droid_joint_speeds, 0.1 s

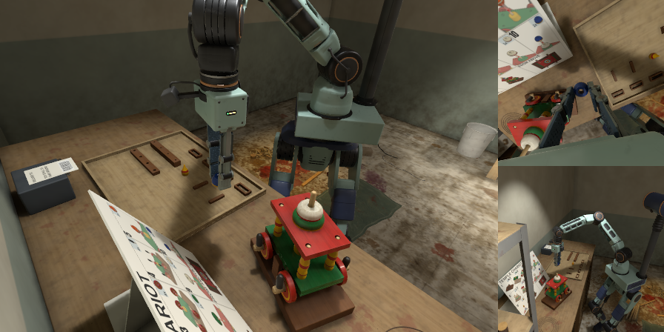R joints -107 -48 -112 90 -47 73 56, 487 -267 199, 1 -1 -100, -80 -60 0, 33. Torso joints 348. Base. Camera 935 -157 535, -82 -9 -56, -14 99 4

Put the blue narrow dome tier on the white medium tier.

[-0.35, 0.17, 0.07, -0.06, 0.16, 0.14, 0.46, 0.84, 0.000, 0.000, 0.000, 0.00]
